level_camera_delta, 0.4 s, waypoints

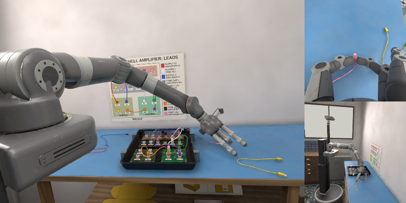R 362 401 811, 67 74 -7, 3 -13 -99, 5, tips 0 -16 157, 30 108 170, 0 12 160, -30 101 173. Base. Camera 437, -2 19 98, 100 8 0

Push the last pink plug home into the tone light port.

R498494500500500500495t500508496i500498501m500488494r500497501 B500500501
